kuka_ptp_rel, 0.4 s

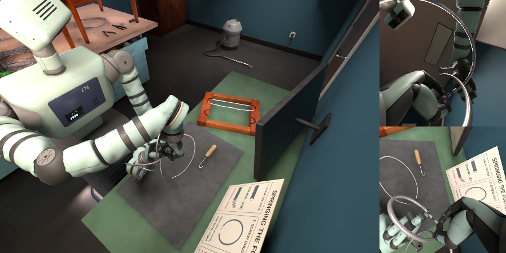R joints 100 17 -64 64 135 -136 92, 474 32 308, -53 -36 -77, 74 25 -63, 0, tips 15 31 92, 16 42 92, 6 38 53. L joints 29 3 -48 87 20 110 -105, 462 66 305, 87 38 33, 43 -23 -87, 0, tips 14 -31 90, 16 -42 91, 6 -38 53. Torso joints 261. Base. Camera 725 -188 834, -37 54 -76, 82 57 1

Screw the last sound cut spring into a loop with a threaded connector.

R: PTP_REL {A1 -0.11, A2 0.28, A3 -0.04, A4 0.38, A5 0.04, A6 0.03, A7 0.06}
R: SET_thumb({thumb_x 0.9, thumb_y 5.1, thumb_z -5.0})
R: SET_index({index_x 0.8, index_y -4.0, index_z -4.9})
L: SET_thumb({thumb_x 1.1, thumb_y -4.3, thumb_z -5.0})
L: SET_index({index_x 1.0, index_y 4.0, index_z -4.1})
